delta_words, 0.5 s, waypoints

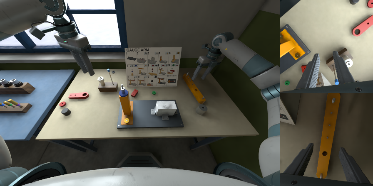R 433 459 528, 0 100 0, 99 0 13, 66. L -261 293 386, 0 100 0, -89 0 45, 34. Base. Head 0 50. Camera 568, 0 77 64, 100 0 0

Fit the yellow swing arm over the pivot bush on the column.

R right 1 down 100 near 1 L down 1 B500500500 E500500
